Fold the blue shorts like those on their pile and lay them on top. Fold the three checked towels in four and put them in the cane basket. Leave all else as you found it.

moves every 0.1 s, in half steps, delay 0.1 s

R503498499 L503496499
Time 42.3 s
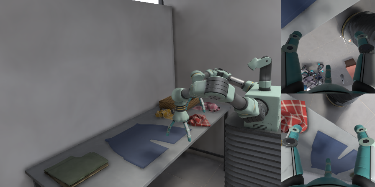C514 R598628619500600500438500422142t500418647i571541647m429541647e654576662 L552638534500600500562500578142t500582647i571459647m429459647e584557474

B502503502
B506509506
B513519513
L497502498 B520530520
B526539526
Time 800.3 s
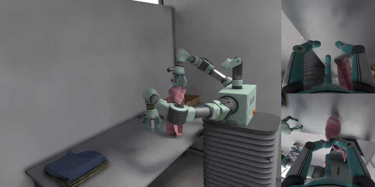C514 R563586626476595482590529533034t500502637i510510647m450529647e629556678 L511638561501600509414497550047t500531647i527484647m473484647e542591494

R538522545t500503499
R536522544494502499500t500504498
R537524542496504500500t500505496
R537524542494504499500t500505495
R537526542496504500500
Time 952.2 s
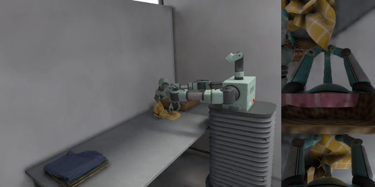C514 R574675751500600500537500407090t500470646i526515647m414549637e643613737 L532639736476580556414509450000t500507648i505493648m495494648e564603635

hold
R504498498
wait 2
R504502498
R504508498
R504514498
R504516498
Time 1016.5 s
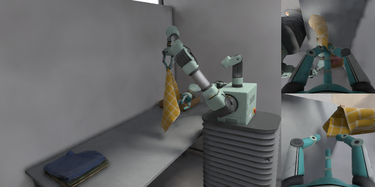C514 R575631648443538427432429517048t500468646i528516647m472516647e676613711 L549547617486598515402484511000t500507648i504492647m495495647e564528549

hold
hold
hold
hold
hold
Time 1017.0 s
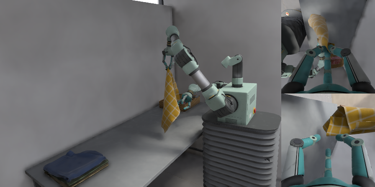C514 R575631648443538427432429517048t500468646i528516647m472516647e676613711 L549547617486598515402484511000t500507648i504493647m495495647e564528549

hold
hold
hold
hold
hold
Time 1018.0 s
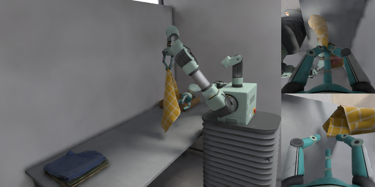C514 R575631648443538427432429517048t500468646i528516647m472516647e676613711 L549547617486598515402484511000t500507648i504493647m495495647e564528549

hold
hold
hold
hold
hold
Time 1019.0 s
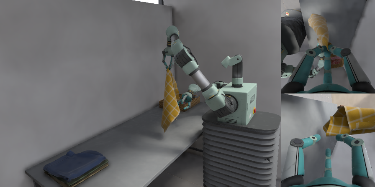C514 R575631648443538427432429517048t500468646i528516647m472516647e676613711 L549547617486598515402484511000t500507648i504493647m495495647e564528549

R499498497501498503500 L499498497500498500500
R499498497502498504500 L501498498500496500500
R499498497503496507500 L501498498501494498500
R498498499505496508500 L501498498503494499500
R498500499504494509500 L502498497503492499500
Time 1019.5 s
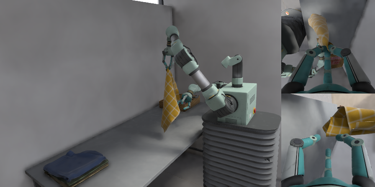C514 R575631648443537427433427515048t500468646i528516647m472516647e676614711 L548547617486598515402485508000t500507648i504493647m495495647e564528549

R497500498505494510500 L501498498503492499500
R497500498505492510500 L501498498501490498500
R497502498506492513500 L501498498501490498500
R496502500506490513500 L501498498501488498500
R496502500507490516500 L501498498501488498500
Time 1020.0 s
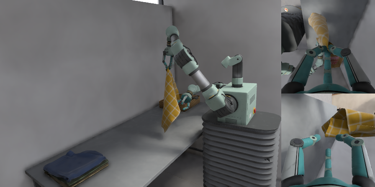C514 R574632648444535425439421509048t500468646i528516647m472516647e675616711 L548547617486598515401485502000t500507648i504493647m495495647e564528550

R496500500507490516500 L501498498501486498500
R496502500508490517500 L501498498504486498500
R496502500508488517500 L500498500504484498500
R494502499509488520500 L500498500504484498500
R494502499509488520500 L500498500502484497500
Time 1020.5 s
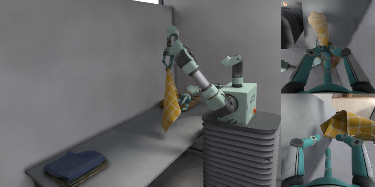C514 R573632649446533422448414500048t500468646i528516647m472516647e673620710 L548547618486598516401487492000t500507648i504493647m495495647e563528550

R494502499509488520500 L501498498502484497500
R494502499510488518500 L503498499502484497500
R494502499508488517500 L501498498504484498500
R494502499508488517500 L500498500504484498500
R494502499507488519500 L500498500504484498500
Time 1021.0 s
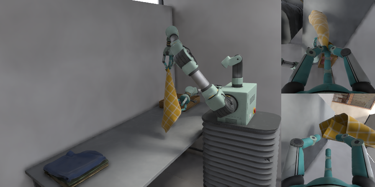C514 R571633649449531420460409491048t500468646i528516647m472516647e670623709 L548547618486598516402489481000t500507648i504493647m495495647e563529551

R493502500509488520500 L500498500502484497500
R494502499509488520500 L503498499501484498500
R494500499509488520500 L503498499501484498500
R494500499509486520500 L503498499502482497500
R494500499509486520500 L501498498504482498500
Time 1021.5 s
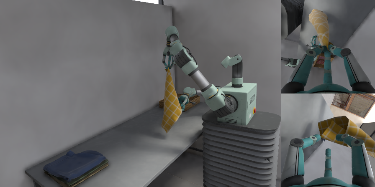C514 R570634649452529417474405482048t500468646i528516647m472516647e668625708 L548547619486598515405491470000t500507648i504493647m495495647e563529551

R493502500510488518500 L498498499504484498500
R494502499508488517500 L498498499504484498500
R494502499507488519500 L500498500502484497500
R494502499507488519500 L502498501502484497500
R493500500507490519500 L502498501502484497500
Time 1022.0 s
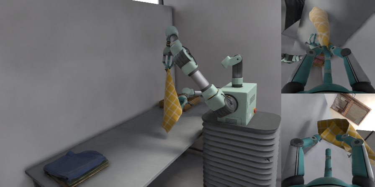C514 R569635649456527415488404475048t500468646i528516647m472516647e664627707 L548547619486598516409494459000t500507648i504493647m495495647e563529552

R493500500507492519500 L500498500502484497500
R494500499504492519500 L501498498504484498500
R494502499504492519500 L501498498503484499500
R494502499504490519500 L501498498503484499500
R494500499506490518500 L500498500502484497500
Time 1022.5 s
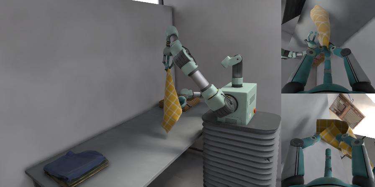C514 R567635649457525413503404471048t500468646i528516647m472516647e662629706 L548547620486598516414496449000t500507648i504493647m495495647e563529552

R494500499506490518500 L500498500502482497500
R494500499504492519500 L500500500502482497500
R493502500504492519500 L500500500502482497500
R494500499504492519500 L500498500502484497500
R492500497506492518500 L500498500504484498500
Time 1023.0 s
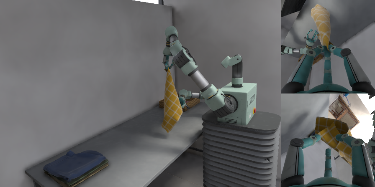C514 R566636650460522411517406469048t500468646i528516647m472516647e659631704 L547547620487598516421499439000t500507648i504493647m495495647e563529553

R492500497506490518500 L500498500503484499500
R494500499504490519500 L501498498503484499500
R493500500504490519500 L501498498502484497500
R494500499504492519500 L501498498502484497500
R494500499504492519500 L500498500502484497500
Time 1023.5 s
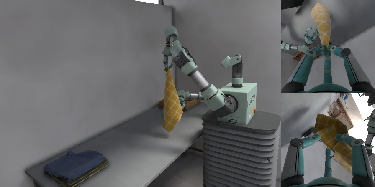C514 R564636650463520409531411468048t500468646i528516647m472516647e656632703 L547547621486598516428501430000t500507648i504493647m495495647e563530554

R494500499506492518500 L500498500502484497500
R494500499506492518500 L500498500502484497500
R494500499504492517500 L500498500503486499500
R494500499505492515500 L500498500503486499500
R496500500503494514500 L501498498503488499500
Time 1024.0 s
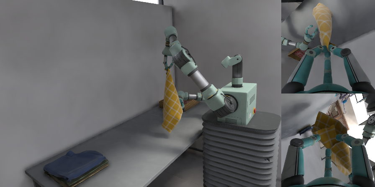C514 R563637650466518408543416467048t500468646i528516647m472516647e653633701 L547547621486598516436503423000t500507648i504493647m495495647e563530555

R496498500504494512500 L501498498501488498500
R497498498503496511500 L501498498501490498500
R497498498503494511500 L501498498501492498500
R497498498502496508500 L501498498501492498500
R497498498502496508500 L501498498501494498500
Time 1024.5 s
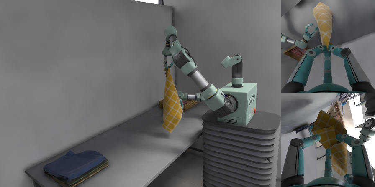C514 R562637650468518407551421467048t500468646i528516647m472516647e651633700 L547547622486598516442505419000t500507648i504493647m495495647e563530555

L501498498501494498500
R499498497501498506500
hold
R501498498
hold
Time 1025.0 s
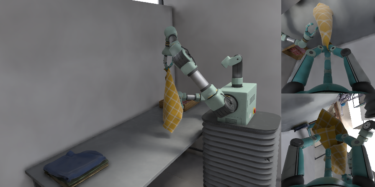C514 R561637650469517407554422468048t500468646i528516647m472516647e650634700 L547547622487598516444505417000t500507648i504493647m495495647e563530555

hold
hold
hold
hold
hold
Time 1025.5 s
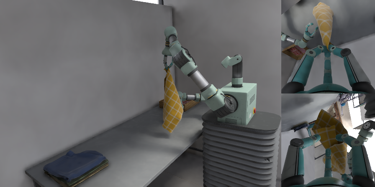C514 R561637650469517407554422468048t500468646i528516647m472516647e650634700 L547547622487598516444505417000t500507648i504493647m495495647e563530555

hold
hold
hold
hold
hold
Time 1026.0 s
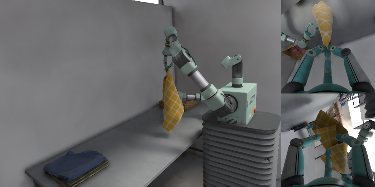C514 R561637650469517407554422468048t500468646i528516647m472516647e650634700 L547547622487598516444505417000t500507648i504493647m495495647e563530555

hold
hold
hold
hold
hold
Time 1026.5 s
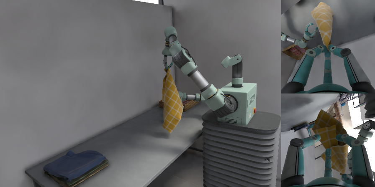C514 R561637650469517407554422467048t500468646i528516647m472516647e650634700 L547547622487598516444505417000t500507648i504493647m495495647e563530555

hold
hold
hold
hold
hold
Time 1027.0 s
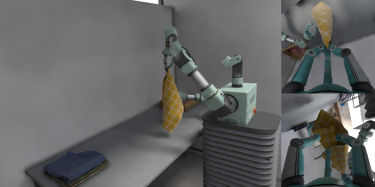C514 R561637650469517407554422467048t500468646i528516647m472516647e650634700 L547547622487598516444505417000t500507648i504493647m495495647e563530555

hold
hold
hold
hold
hold
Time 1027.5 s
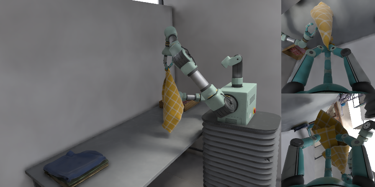C514 R561637650469517407554422467048t500468646i528516647m472516647e650634700 L547547622487598516444505417000t500507648i504493647m495495647e563530555

hold
hold
hold
hold
hold
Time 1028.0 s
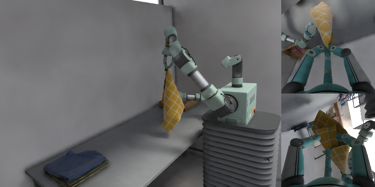C514 R561637650469517407554422468048t500468646i528516647m472516647e650634700 L547547622487598515444505417000t500508648i504493647m494495647e563530555

hold
hold
hold
hold
hold
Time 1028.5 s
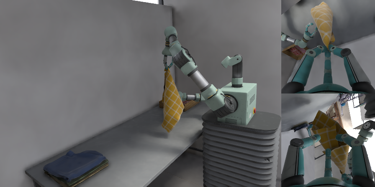C514 R561637650469517407554422467048t500468646i528516647m472516647e650634700 L547547622487598516444505417000t500508648i504494647m495496647e563530555

hold
hold
hold
hold
hold
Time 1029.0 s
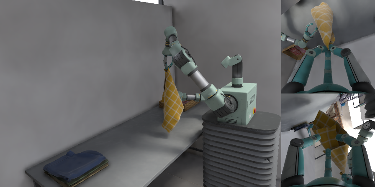C514 R561637650469517407554422467048t500468646i528516647m472516647e650634700 L547547622486598515444505417000t500508648i504494647m494496647e563530555

hold
hold
hold
hold
hold
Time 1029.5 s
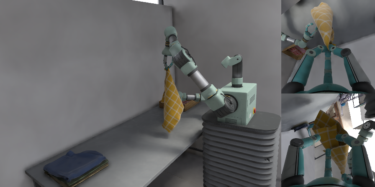C514 R561637650469517407554422467048t500468646i528516647m472516647e650634700 L547547622487598516444505417000t500508648i504494647m495496647e563530555

hold
hold
hold
hold
hold
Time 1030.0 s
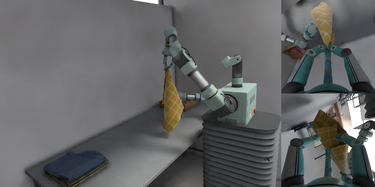C514 R561637650469517407554422468048t500468646i528516647m472516647e650634700 L547548622486598515444505417000t500509648i504495646m495497647e563530555

hold
hold
hold
hold
hold
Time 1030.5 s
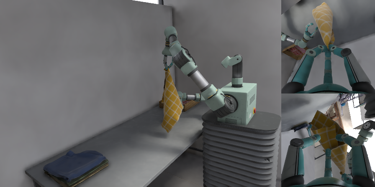C514 R561637650469517407554422467048t500468646i528516647m472516647e650634700 L547547622487598516444505417000t500509648i504495646m495497647e563530555

hold
hold
hold
hold
hold
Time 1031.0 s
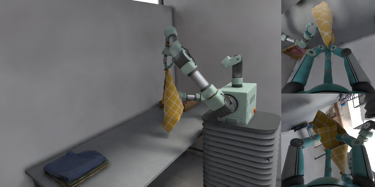C514 R561637650469517407554422467048t500468646i528516647m472516647e650634700 L547547622487598516444505417000t500509648i504495646m495497647e563530555

hold
hold
hold
hold
hold
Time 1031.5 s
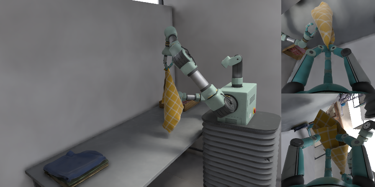C514 R561637650469517407554422467048t500468646i528516647m472516647e650634700 L547547622487598516444505417000t500509648i504495646m495497647e563530555

hold
hold
hold
hold
hold
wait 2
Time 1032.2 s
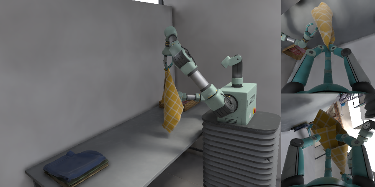C514 R561637650469517407554422467048t500468646i528516647m472516647e650634700 L547547622487598516444505417000t500509648i504495646m495497647e563530555

hold
hold
hold
hold
hold
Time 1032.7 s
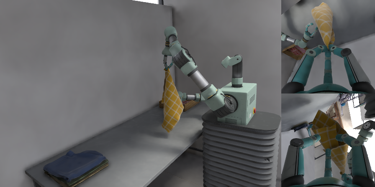C514 R561637650469517407554422467048t500468646i528516647m472516647e650634700 L547547622487598516444505417000t500509648i504495646m495497647e563530555

hold
hold
hold
hold
hold
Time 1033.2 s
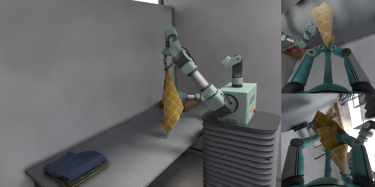C514 R561637650469517407554422467048t500468646i528516647m472516647e650634700 L547547622487598516444505417000t500509648i504495646m495497647e563530555

hold
hold
hold
hold
hold
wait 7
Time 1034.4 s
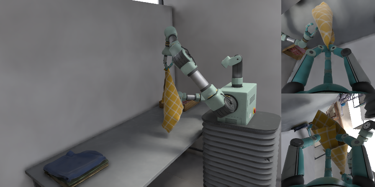C514 R561637650469517407554422467048t500468646i528516647m472516647e650634700 L547547622487598516444505417000t500509648i504495646m495497647e563530555

hold
hold
hold
hold
hold
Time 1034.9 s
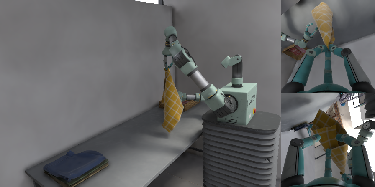C514 R561637650469517407554422467048t500468646i528516647m472516647e650634700 L547547622487598516444505417000t500509648i504495646m495497647e563530555

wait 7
L502498497502496501500
L502498497502494501500
L502498497503492499500
L500498496503490499500
L500498496504486498500
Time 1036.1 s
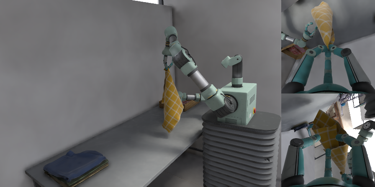C514 R561637650469517407554422467048t500468646i528516647m472516647e650634700 L547547622486598516446506416000t500509648i504495646m495497647e563530555

L500498496504484498500
L500498496507480497500
L500498496507478497500
L500498496507478497500
L500498496507476497500
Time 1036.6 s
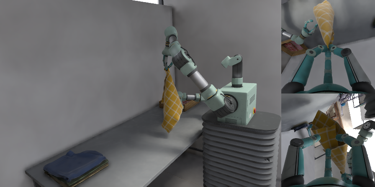C514 R561637650469517407554422467048t500468646i528516647m472516647e650634700 L546547621485597518457510410000t500509649i504495646m495497646e561531554

L501500498507478497500
L500498496507476497500
L500498496507478497500
L500498496507476497500
L499496494509476496500
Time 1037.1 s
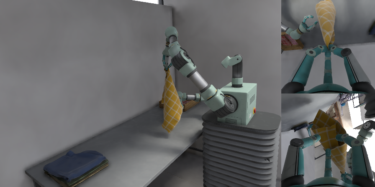C514 R561637650469517407554422468048t500468646i528516647m472516647e650634700 L546547621484597519473514405000t500508648i504494647m495497647e560532553

L501496494508476498500
L501496494508478498500
L500498493507478497500
L499500497505478496500
L499500497505476496500
